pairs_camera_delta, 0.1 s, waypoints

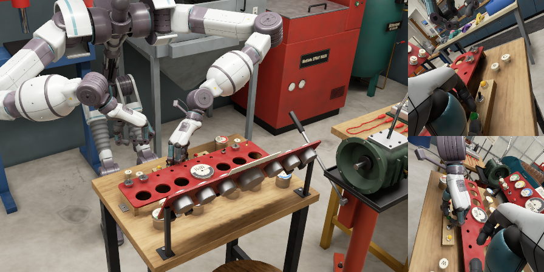R -237 33 1540, -3 86 51, 100 -1 6, 15, tips 24 33 133, 26 83 136, 9 54 93. L -97 101 1701, -7 91 42, 40 -36 84, 8, tips 24 -38 134, 26 -77 135, 9 -55 93. Base. Camera 1806, 3 -86 -51

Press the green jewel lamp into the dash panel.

R: position x=-1 y=+0 z=+1 grip=+1 thumb thumb_x=+0 thumb_y=+0 thumb_z=+0 index index_x=+0 index_y=+0 index_z=-1 middle middle_x=+0 middle_y=+1 middle_z=+0 | L: position x=+0 y=+1 z=-1 grip=-8 thumb thumb_x=+0 thumb_y=-4 thumb_z=+0 index index_x=+0 index_y=+6 index_z=+0 middle middle_x=+0 middle_y=+0 middle_z=+0 | base forward=+0 left=+0 turn_left=+0.0
